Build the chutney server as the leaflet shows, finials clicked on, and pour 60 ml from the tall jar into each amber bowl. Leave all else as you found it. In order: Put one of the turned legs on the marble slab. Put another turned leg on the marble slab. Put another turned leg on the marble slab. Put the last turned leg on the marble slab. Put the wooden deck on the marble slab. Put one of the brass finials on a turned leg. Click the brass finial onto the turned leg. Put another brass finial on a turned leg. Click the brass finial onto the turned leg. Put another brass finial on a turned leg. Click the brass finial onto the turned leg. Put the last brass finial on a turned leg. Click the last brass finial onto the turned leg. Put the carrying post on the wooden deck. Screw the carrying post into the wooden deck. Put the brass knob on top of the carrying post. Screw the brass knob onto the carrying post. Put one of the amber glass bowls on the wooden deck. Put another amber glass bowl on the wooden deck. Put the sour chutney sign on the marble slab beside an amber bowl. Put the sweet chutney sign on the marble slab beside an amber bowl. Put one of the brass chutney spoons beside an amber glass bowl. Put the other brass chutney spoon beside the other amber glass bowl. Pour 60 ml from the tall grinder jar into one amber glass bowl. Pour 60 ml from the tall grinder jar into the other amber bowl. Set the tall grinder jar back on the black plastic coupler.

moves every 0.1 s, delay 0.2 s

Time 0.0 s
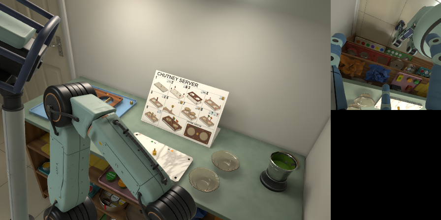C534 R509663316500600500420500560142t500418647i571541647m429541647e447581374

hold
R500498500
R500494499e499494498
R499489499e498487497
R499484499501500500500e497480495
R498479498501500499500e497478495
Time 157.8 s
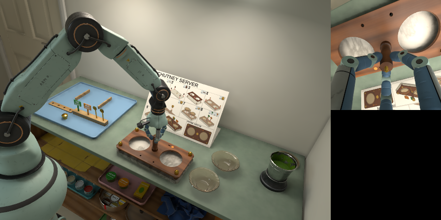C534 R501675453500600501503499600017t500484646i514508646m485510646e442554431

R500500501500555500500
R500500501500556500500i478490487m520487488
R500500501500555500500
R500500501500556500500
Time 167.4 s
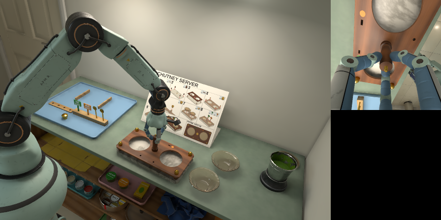C534 R501676453500600500417500444017t500484646i515508646m485508646e442554431

hold
hold
hold
hold
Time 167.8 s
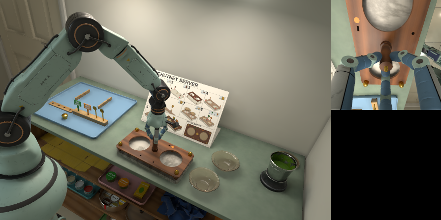C534 R501676453500600500415500447017t500484646i515508646m485508646e442554431

hold
R500498500
hold
hold
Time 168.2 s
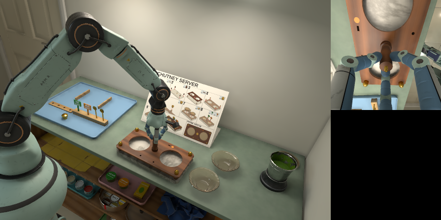C534 R501676453500600500416500447017t500484646i515508646m485508646e442554431

R500498500500499500500t500508496i488496494m511494494
R500498500500495500500t500499500i500499500m501500500
R500498500500484500500t500498500i502501500m498501500
R500499500500471500500t500496500i504502500m497502500
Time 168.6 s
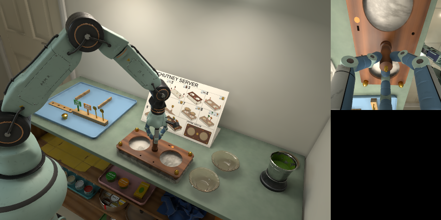C534 R501676453500600500417500444019t500483646i515509646m484508646e442554431

R500500500500457500500t500496500
R500500500500447500500
R500500500500442500500i502501500m498502500
R500500500501442500500t500499500
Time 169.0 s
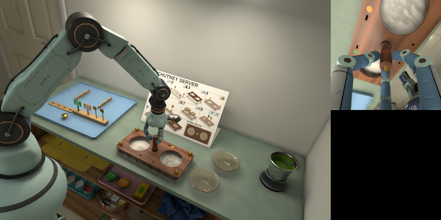C534 R501675453500600499464500407026t500479646i518511646m482510646e441554431

R500500500501441500500t500499500
R500500500500441500500
R499500500500441500500
R500500500500442500500
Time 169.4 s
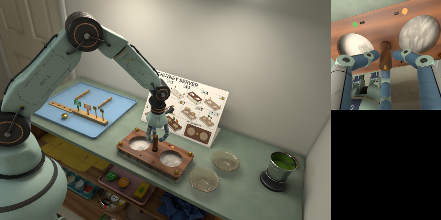C534 R501675453500600500548500413029t500478646i520511646m480511647e441554431

R500500500500441500500i501500500
R500500500500440500500
R500500500500441500500t500499500
R500500500500442500500
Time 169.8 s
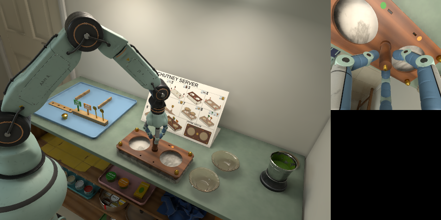C534 R501675453501600500600499493030t500477646i520511646m480511647e441554431

R500500500500442501500
R500500500500440501500
R500500500500441500500
R500500500501441500500
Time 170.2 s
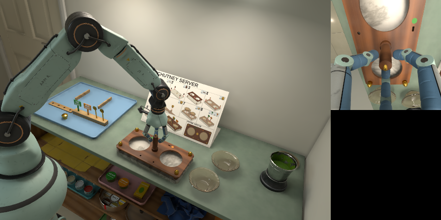C534 R501675453500600500569500572031t500476646i520511646m480511647e441554431

R500500500500442500500
R500500500500441500500
R500500500500441500500
R500500500500442500500
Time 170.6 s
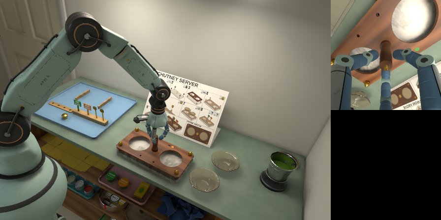C534 R501675453500600500488500599031t500476646i520511646m480511647e441554431

R500500500500442500500
R500500500500440500500
R500500500501440500500
R500500500501442500500
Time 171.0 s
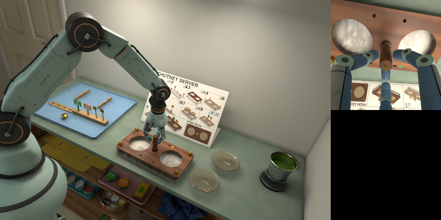C534 R501675453500600500423500564031t500476646i520511646m480511647e441554431

R500500500500449500500
R500500500500459500500
R500500500500476500500
hold
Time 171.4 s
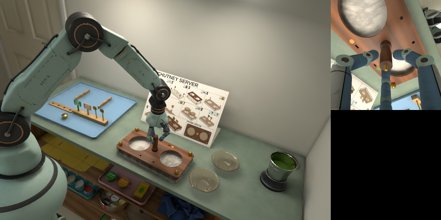C534 R501675453500600500400500494031t500476646i520511646m480511647e442554431

hold
R500500500500500500500
hold
Rt500504500i496498500m504498500
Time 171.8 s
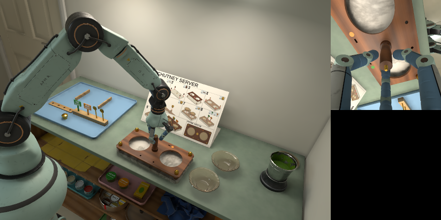C534 R501675453500600500401500486031t500476646i520511646m480511647e442554431

R500500500500501500500
R500500500500502500500m504498500
R500500500500503500500t500504500i496498500m504498500
R500500500500506500500i496498500m504498500
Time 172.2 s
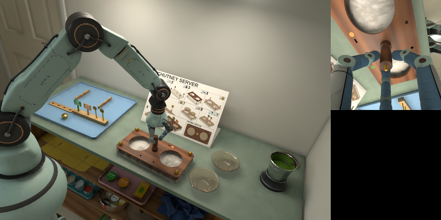C534 R501675453500600500401500488023t500480646i517510646m483510647e442554431

R500500500500514500500t500504501i496498500m502499500
R500500500500524500500t500502499i496498498m505497498
R500500500500537500500t500508496i488494493m512492493
R500501500500548500500t500515492i480490488m520487487
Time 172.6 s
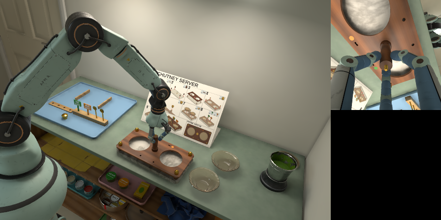C534 R501675453500600500401500516020t500482647i516508647m485510647e441554431

R500500500500553500500t500516491i479489487m521486486
R500500500499554500500m520487487
R500500500499554500500t500515492m519487487
R500499500500556500500
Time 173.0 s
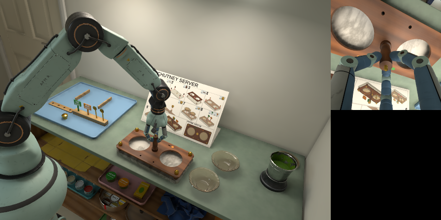C534 R501676453500600500433500574017t500483646i515508646m486509646e442554431

R500499500500554500500
R500499500500555500500
R500499500500555500500
R500499500500554500500
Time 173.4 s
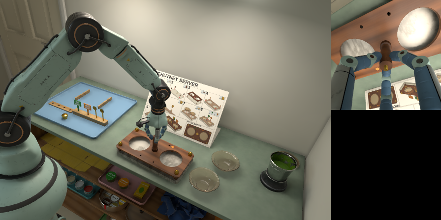C534 R501676453500600500510500600017t500483646i515507646m487509646e442554431

R500499500500555500500
R500499500500555500500
R500499500500554500500i479491487m518486487
R500499500500554500500
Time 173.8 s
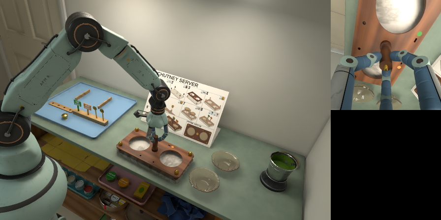C534 R501676453500600500579500561017t500483646i515507646m487509646e441554431

R500499500500554500500
R500499500500555500500
R500499500500555500500
R500499501500555500500
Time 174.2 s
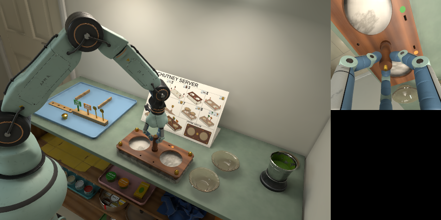C534 R501676453500600500597500475017t500483646i514508646m486508646e441554431

R500499501500555500500
R500499500500554500500i481490488
R500499500500554500500
R500499500500554500500
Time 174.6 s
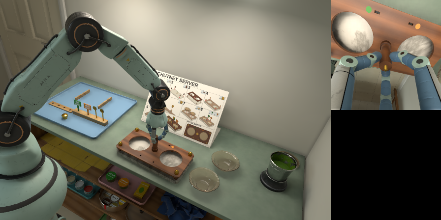C534 R501676453500600500548500412017t500483646i514508646m486508646e441554431

R500499500500555500500
R500499501500555500500
R500499501500555500500
R500499501500554500500
